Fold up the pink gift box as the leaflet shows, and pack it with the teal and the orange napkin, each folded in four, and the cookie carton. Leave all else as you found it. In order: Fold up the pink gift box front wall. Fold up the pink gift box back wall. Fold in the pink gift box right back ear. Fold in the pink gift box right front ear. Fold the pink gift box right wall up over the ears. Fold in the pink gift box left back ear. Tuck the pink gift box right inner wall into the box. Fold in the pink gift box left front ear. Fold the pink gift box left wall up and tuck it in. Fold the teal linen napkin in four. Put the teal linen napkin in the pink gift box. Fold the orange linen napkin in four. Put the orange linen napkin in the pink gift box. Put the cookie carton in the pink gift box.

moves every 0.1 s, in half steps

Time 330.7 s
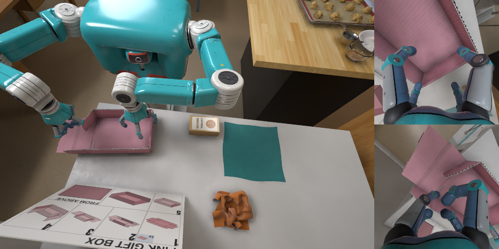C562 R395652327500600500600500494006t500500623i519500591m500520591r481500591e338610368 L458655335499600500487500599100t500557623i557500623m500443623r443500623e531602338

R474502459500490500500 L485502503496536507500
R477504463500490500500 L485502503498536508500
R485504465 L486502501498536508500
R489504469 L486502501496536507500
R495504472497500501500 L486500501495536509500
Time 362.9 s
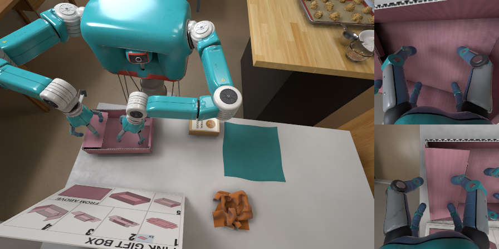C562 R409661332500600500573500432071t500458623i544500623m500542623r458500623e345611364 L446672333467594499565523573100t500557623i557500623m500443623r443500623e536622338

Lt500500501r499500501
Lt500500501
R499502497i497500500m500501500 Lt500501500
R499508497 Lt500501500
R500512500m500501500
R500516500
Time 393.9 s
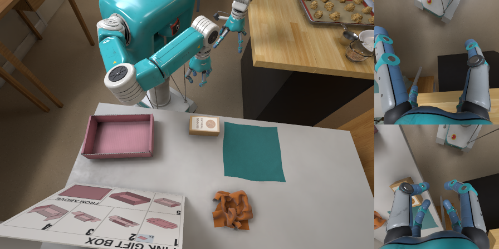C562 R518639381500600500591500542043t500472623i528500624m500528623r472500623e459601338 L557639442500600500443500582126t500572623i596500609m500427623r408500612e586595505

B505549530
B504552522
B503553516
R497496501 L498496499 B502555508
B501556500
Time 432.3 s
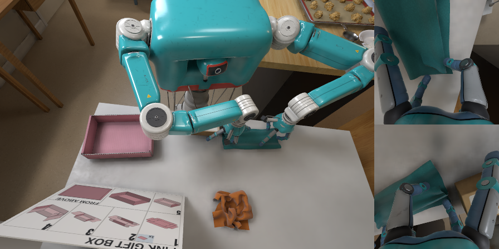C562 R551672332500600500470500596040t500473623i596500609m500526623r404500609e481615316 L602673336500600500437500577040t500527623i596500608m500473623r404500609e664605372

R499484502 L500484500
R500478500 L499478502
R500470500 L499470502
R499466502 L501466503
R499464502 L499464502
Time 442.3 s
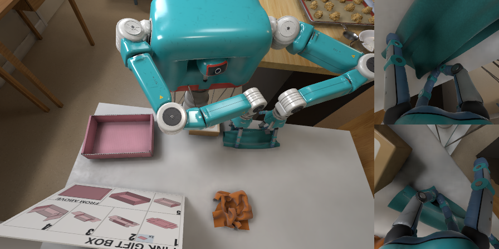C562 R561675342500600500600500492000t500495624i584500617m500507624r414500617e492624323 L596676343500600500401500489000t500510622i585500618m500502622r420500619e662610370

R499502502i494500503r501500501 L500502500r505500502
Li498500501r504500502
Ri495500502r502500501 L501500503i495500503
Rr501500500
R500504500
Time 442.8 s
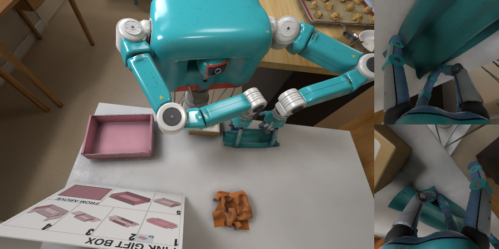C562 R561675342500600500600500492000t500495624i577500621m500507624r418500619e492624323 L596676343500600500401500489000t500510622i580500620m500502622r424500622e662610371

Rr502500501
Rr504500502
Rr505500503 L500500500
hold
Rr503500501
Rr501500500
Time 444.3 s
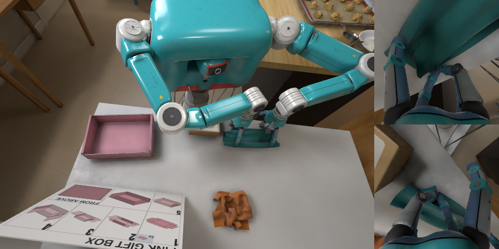C562 R561674342500600500600500492000t500495624i576500621m500507624r424500622e492623322 L596675343500600500401500489000t500509622i579500621m500502622r425500622e662609370

R502484501 L499484502
R500478500 L500476500500502500500
R499472502 L500470500
R499468502 L500468500500502500500
R499468502 L500468500500504500500
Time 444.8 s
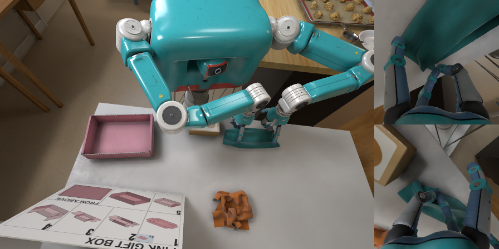C562 R561669342500600500600500492000t500495624i576500621m500507624r424500622e492620322 L596670343500600500401500490000t500509622i579500621m500501622r425500622e662606370

R499470502 L500468500m500516487
R499472502 L500470500500502500500
R500482500 L500480500
L499492502
hold
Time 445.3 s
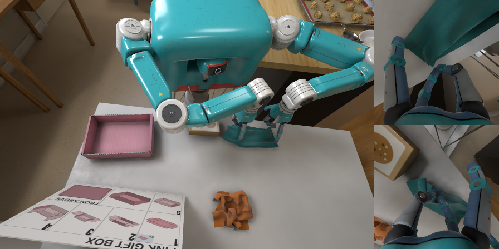C562 R561663342500600500600500492000t500495624i576500621m500507624r424500622e493618321 L596664343500600500400500492000t500509622i579500621m500501622r425500622e663603371

hold
hold
R501502503 L498500504t500490494m500515488
R501506503 L499504506t500496497i505500497m500505494r494500497
R499508502 L500506509t500506500i513500492m500488500r488500494
R499508502 L500504509t500513502m500478502r485500491
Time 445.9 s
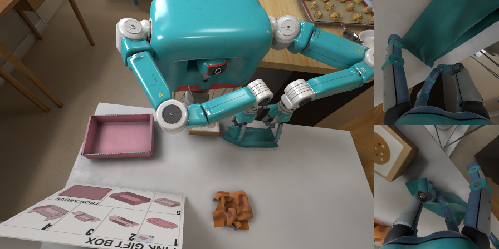C562 R561665342500600500600500492000t500495624i576500621m500507624r424500622e493619321 L596665344500600500400500492002t500511621i586500617m500497621r416500618e663603371

R499510502 L498504508t500513502i509500493m500479502r488500492
R499508502 L498504508i505500496m500484502
R500508500 L498504508r495500496
R500508500 L498506508i504500496
R499508502 L499510506
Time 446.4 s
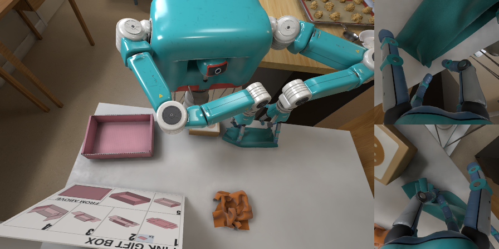C562 R561669342500600500600500492000t500495624i576500621m500507624r424500622e492620322 L595668346500600500400500492032t500523623i592500613m500478623r409500613e663605371

R501508503 L501514503i503500497r497500497
L501514503i502500498r497500497
L499514502r497500497
L500514500r498500498
L500514500i504500497
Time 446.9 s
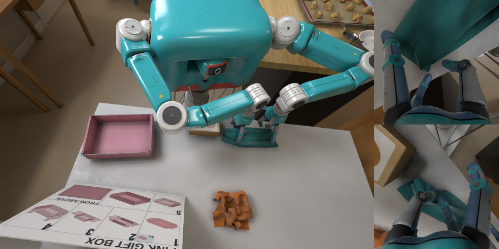C562 R561670342500600500600500492000t500495624i576500621m500507624r424500622e492621322 L595672346500600500400500492032t500523623i590500614m500477623r409500613e663608371

L500510500
L500506500
L500504500i503500497r496500497
L501504498i503500497
L499502497i503500497
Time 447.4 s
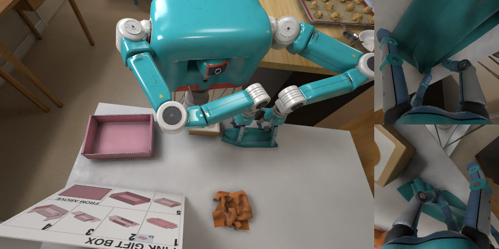C562 R561670342500600500600500492000t500495624i576500621m500507624r424500622e492621322 L595675345500600500400500492032t500523623i593500612m500477623r408500612e663610371

L500498496r497500497
L501496494i503500497r497500497
L501496494i503500497r497500497
L498498495
L498498495r497500497
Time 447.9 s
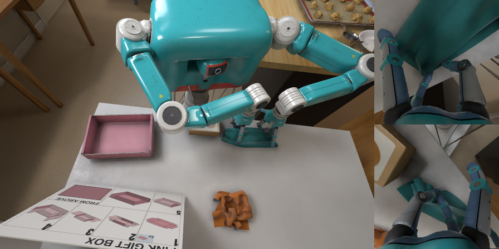C562 R561670342500600500600500492000t500495624i576500621m500507624r424500622e492621322 L595675343500600500400500492032t500523623i592500612m500477623r407500612e662610370

L501496494r497500497
L501496494
hold
hold
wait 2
L501500503
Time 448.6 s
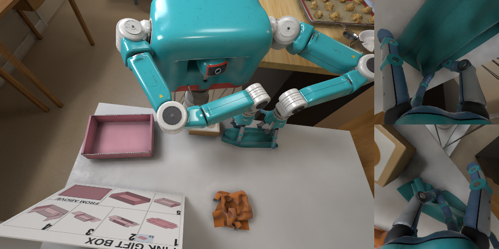C562 R561670342500600500600500492000t500495624i576500621m500507624r424500622e492621322 L595675342500600500400500492032t500523623i592500612m500477623r408500612e662610370

hold
L499500502
L499500502
L499500502
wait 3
L500498500
L500500500
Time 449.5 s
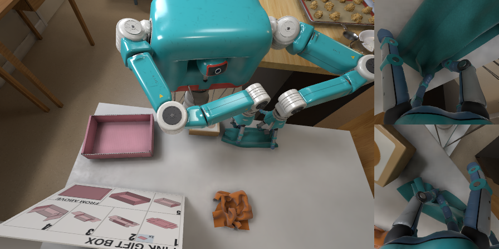C562 R561670342500600500600500492000t500495624i576500621m500507624r424500622e492621322 L595676342500600500400500492032t500522623i592500612m500477623r408500612e662611370

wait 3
Lt500501501
hold
hold
Lt500496500m500505500
L499500502t500495500
L497500501
L495500502t500495500m500505500
L495500502t500496500m500504500
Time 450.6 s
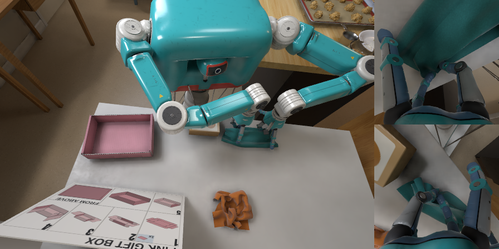C562 R561670342500600500600500492000t500495624i576500621m500507624r424500622e492621322 L595676342500600500400500492019t500516623i592500612m500483623r408500612e661611369

L495500502t500496500m500504500
Lt500496500m500504500
L496500500t500496500m500504500
L495500502t500496501m500504501
L495500502t500497501m500504501
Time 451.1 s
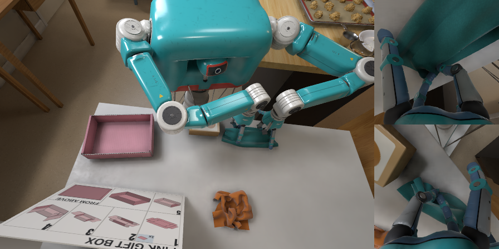C562 R561670342500600500600500492000t500495624i576500621m500507624r424500622e492621322 L593676342500600500400500492007t500509623i592500612m500489623r408500612e661612368

L495500502t500496501m500504501
Lt500495500m500505500
L496502500t500495500m500505500
L495502502t500494500
R500498500 L495500502t500496498m500506497
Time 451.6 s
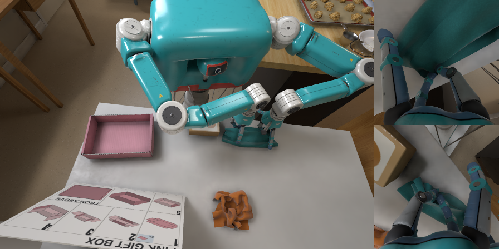C562 R561670342500600500600500492000t500495624i576500621m500507624r424500622e492621322 L592676342500600500400500492000t500505625i592500612m500491625r408500612e660612367

Lt500490494i502500499m500516492r498500498
Lt500485489i499500501m500524485r501500501
L499500502t500484490i496500503m500524485r503500503
Li494500504r504500503
Li494500504r504500503
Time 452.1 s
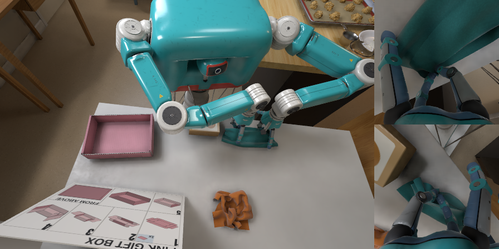C562 R561670342500600500600500492000t500495624i576500621m500507624r424500622e492621322 L592676342500600500400500492000t500505624i588500615m500492624r412500615e660612367

Li494500504r504500503
Li494500504
Li494500503
Li495500503
Li496500502
Li496500502
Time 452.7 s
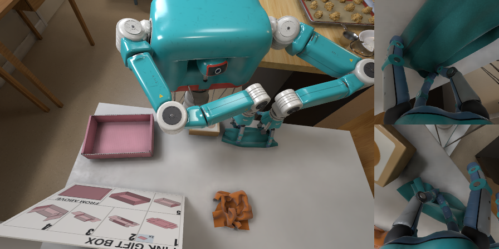C562 R561670342500600500600500492000t500495624i576500621m500507624r424500622e492621322 L592676342500600500400500492000t500505624i579500620m500492624r415500618e660612367

hold
Li497500501
Li497500501
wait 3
L499496502
R499498502 L499492502
L500490500
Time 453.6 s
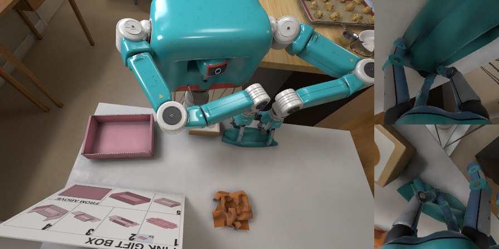C562 R561670342500600500600500492000t500495624i576500621m500507624r424500622e492621322 L592675342500600500400500492000t500505624i575500622m500493624r415500618e660612367

L500488500
R500488500 L500488500
R500478500 L499488502
R501476503 L499482502500502500500
R501474503 L500476500
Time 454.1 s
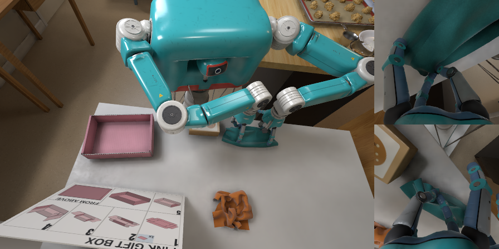C562 R561667342500600500600500492000t500495624i576500621m500507624r424500622e492620322 L592672342500600500400500492000t500505624i575500622m500493624r415500618e660611367

R500464500 L500474500498504499500
R499452497 L500474500
R497448496 L500474500500504500500
R497448496e500456491 L501472498
R500448496e499444490 L502462496500504500500
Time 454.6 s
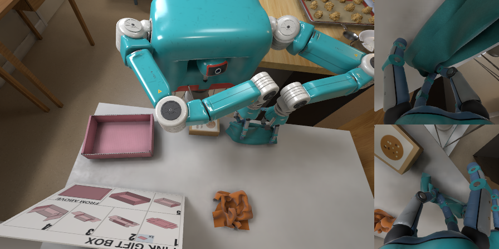C562 R561654341500600500600500492000t500495624i576500621m500507624r424500622e493613320 L592665341500600500400500495000t500505624i575500622m500493624r415500618e660607366

R500446496e501452494 L500452496500504500500
R499446497e502462496 L499448493500504500500
R497450496e497464496 L500446491500504500500
R499468497e501470498 L502446492500504500500
L501446494500506500500
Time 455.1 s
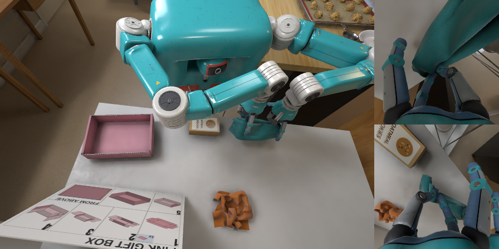C562 R560644340500600500600500492000t500495624i576500621m500507624r424500622e493602319 L592652339500600500400500500000t500505624i575500622m500493624r415500618e660599366

L501448494
L499450493500504500500
L499468497
R501496503
L500496500
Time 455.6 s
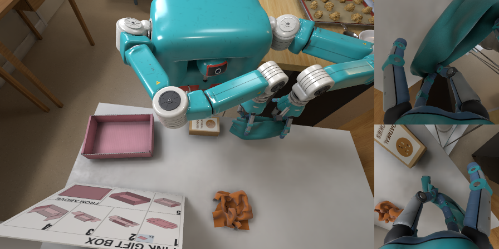C562 R561644340500600500600500492000t500495624i576500621m500507624r424500622e493601319 L593644338500600500400500502000t500505624i575500622m500493624r415500618e660595366

hold
hold
hold
hold
hold
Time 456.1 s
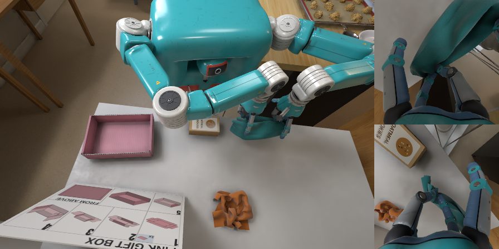C562 R561644340500600500600500492000t500495624i576500621m500507624r424500622e493601319 L592644338500600500400500502000t500505624i575500622m500493624r415500618e660595366

hold
hold
hold
hold
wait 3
R497478496513500498500 L500478496513500498500
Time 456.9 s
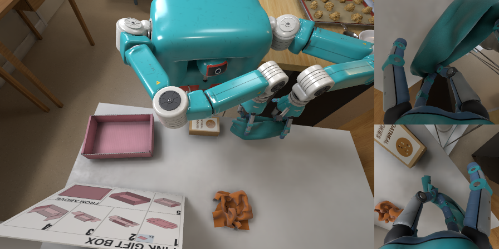C562 R561644340500600500600500492000t500495624i576500621m500507624r424500622e493601319 L592644338500600500400500502000t500505624i575500622m500493624r415500618e660595366

R499458490525500495500 L500458491524502497500
R497450485530500496500e486488492 L498450487531502496500
R499452490530500496500e486476492 L497450489531502496500
R499450490530500496500e488482493 L499450490529502497500e473472470
R497450489530500496500 L497450489529502497500e473464474
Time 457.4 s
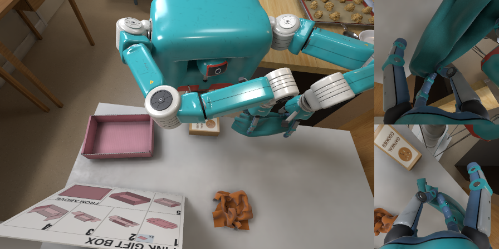C562 R560632337504597526600498492000t500495624i576500621m500507624r425500622e489598317 L592633335503597526400502504000t500505624i575500622m500493624r415500618e653590357

R497452489529500497500 L499450488529502497500e470462475
R499452490529500497500 L499452488530502496500e469460477
R500452491530500496500e500490500 L499452490530502496500e468464476
R499452490530500496500e498480499 L497452489529502497500e467466478
R497452489530500496500e502484501 L499452490529502497500e463460480
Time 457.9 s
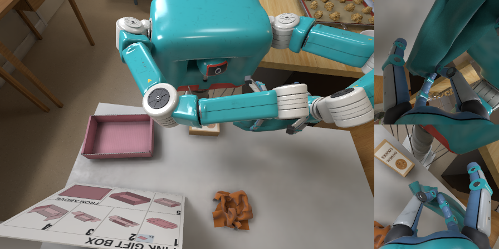C562 R560618334507584554600497492000t500495624i575500621m500507624r425500622e489596317 L592619332507584554400503507000t500505624i575500622m500493624r415500618e645580351

R499454490529500497500 L499452490530502496500e455434487
R499454490529500497500 L497454489530502496500e444410495
R498456492527500496500 L498456492526502498500e434404501
R499472497517500498500 L500470496516500500500e452436504
Le480474503
